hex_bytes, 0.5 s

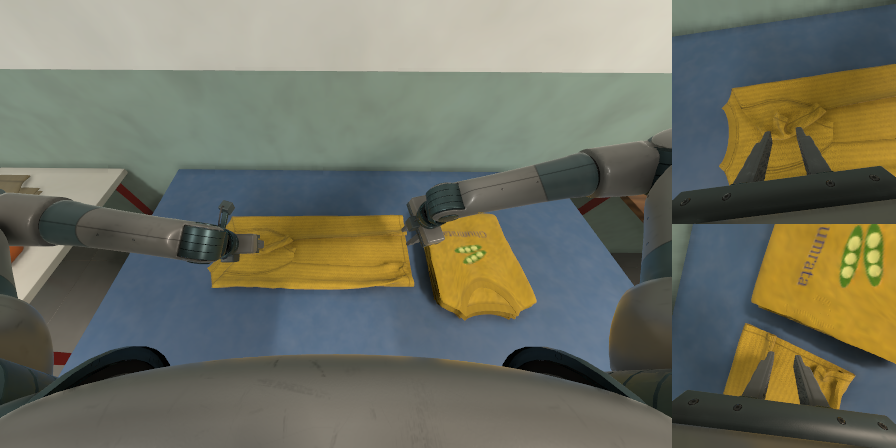R 237 630 375, -1 97 25, 23 24 -94, 36. L -262 616 335, 0 88 47, 100 0 1, 44. Base. Head 0 56. Camera 715, 0 83 56, 100 0 0

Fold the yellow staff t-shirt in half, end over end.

8057F87F17E97F57D4B7B81E8038018007CC802A79800800800800800
